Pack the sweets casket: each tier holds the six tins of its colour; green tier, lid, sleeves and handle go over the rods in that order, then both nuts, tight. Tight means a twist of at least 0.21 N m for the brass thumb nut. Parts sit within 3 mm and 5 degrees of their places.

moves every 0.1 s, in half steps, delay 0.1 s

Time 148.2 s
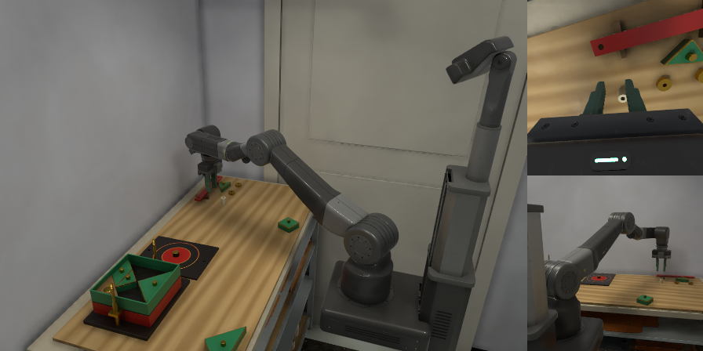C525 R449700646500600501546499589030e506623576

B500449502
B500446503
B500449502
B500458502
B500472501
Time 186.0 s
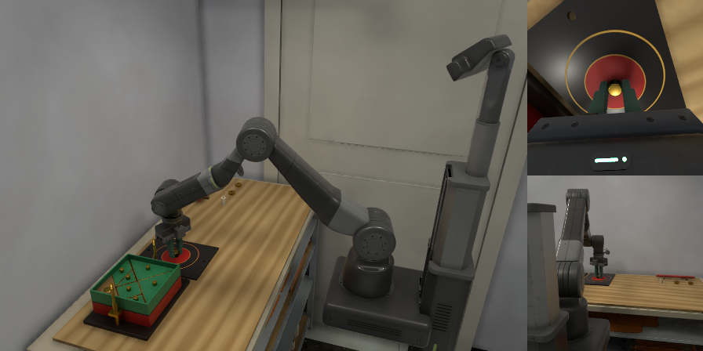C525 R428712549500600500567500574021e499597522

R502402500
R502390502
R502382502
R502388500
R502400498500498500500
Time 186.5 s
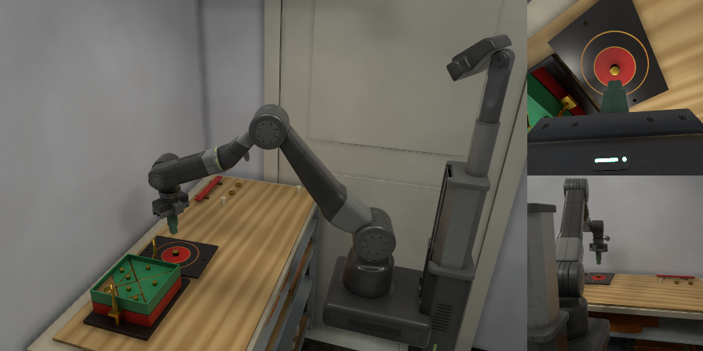C525 R428684549500600500567500574000e509586521

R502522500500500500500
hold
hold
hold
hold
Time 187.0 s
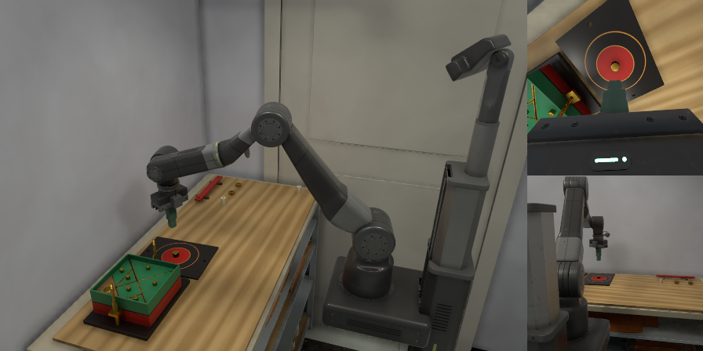C525 R428684549500600500567500574000e508587521

R502532500500502500540
R504564497
R504576497500502500500
R504564497
R504538499
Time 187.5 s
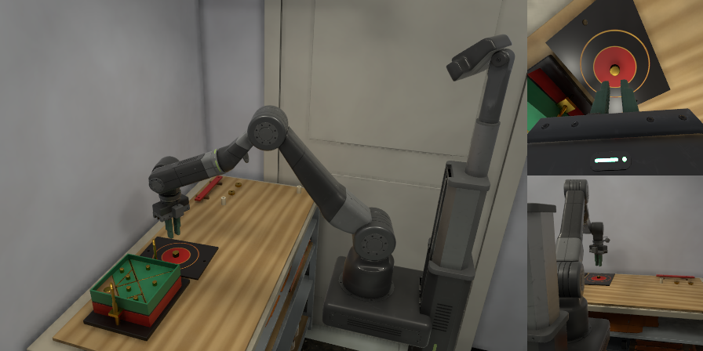C525 R428697548500600500568500573038e503592522

hold
hold
R502498500
hold
hold
R500524500
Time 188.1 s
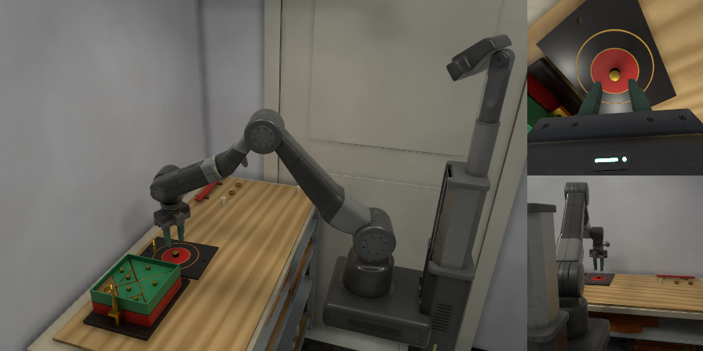C525 R428700548500600500568500573040e503592522

R500550500
R500558500
R502550500
R502528500
R502508500
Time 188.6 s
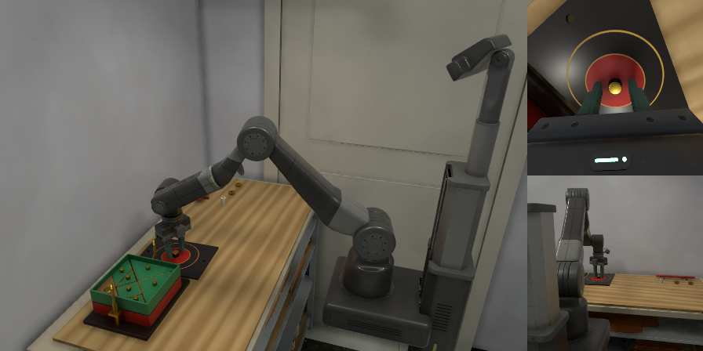C525 R428713548500600500568500573040e498598522

hold
R502498500500500500460
hold
hold
hold
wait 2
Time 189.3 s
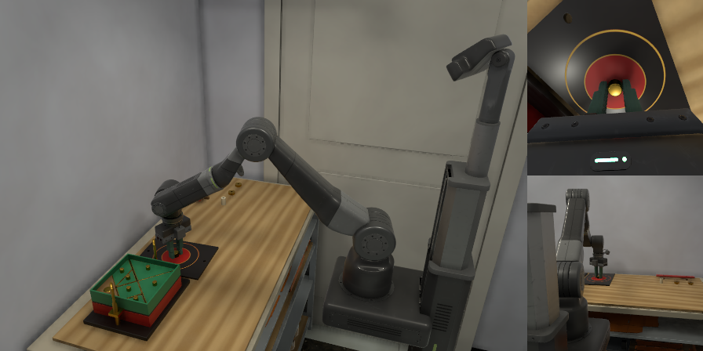C525 R428713548500600500568500573021e498598522

hold
hold
R500460500
R500420500
R504390499
R504378499
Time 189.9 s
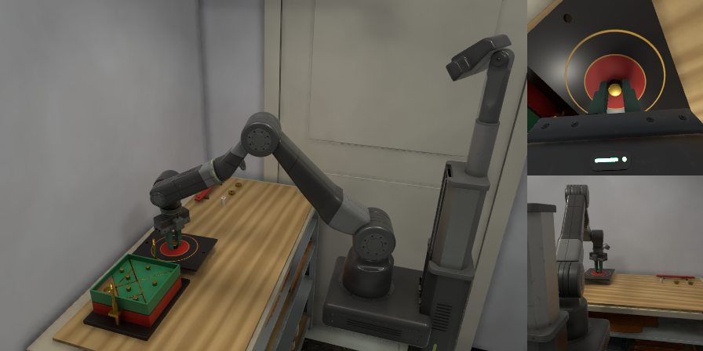C525 R428699548500600500568500573021e503592522

R502372502
R502378500
R499402492500494500500
R495428480500484500500
R485458450500460500500
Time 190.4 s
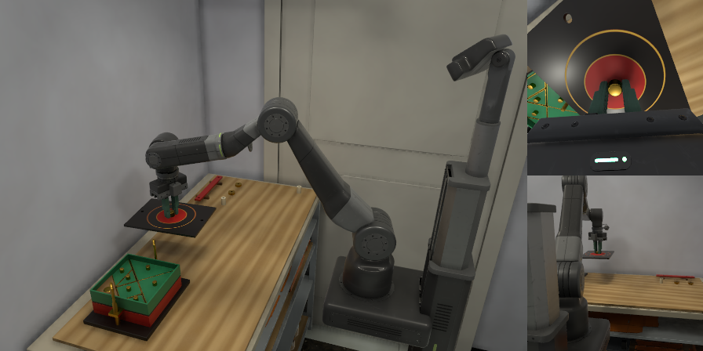C525 R428670546500600500564500577021e512583520

R476480421500436500500
R473494401500422500500
R471498397500416500500
R471498395500416500500
R471498395500416500500
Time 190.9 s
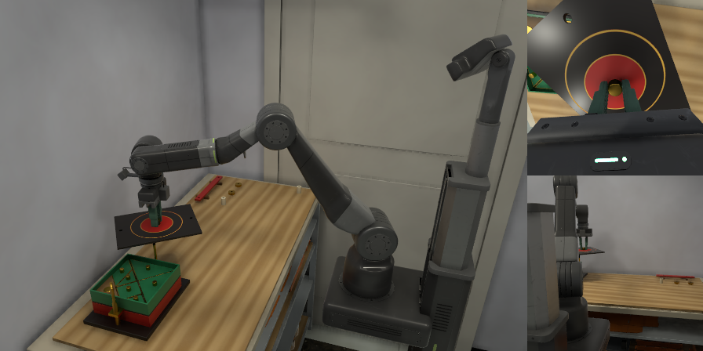C525 R420668521500600500497500600021e509586508

R471500395500414500500
R471504399498416500500
R475514413498430500500
R482520434500446502500
R491512465500470502500
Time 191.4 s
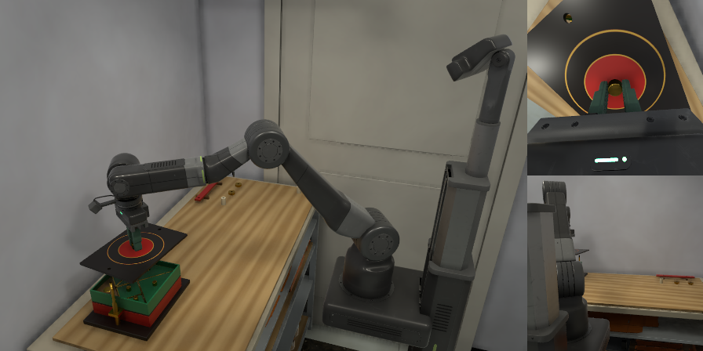C525 R412671495500600500432500574021e503593496

hold
hold
hold
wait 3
R505496503
hold
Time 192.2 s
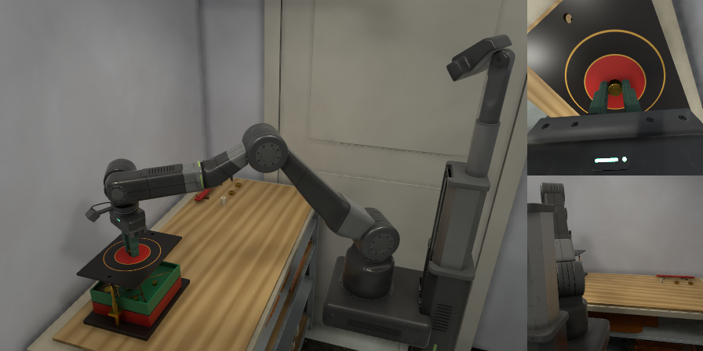C525 R411672494500600500430500571021e503593495

hold
hold
R502500500
R502504500
R502508502498498500500
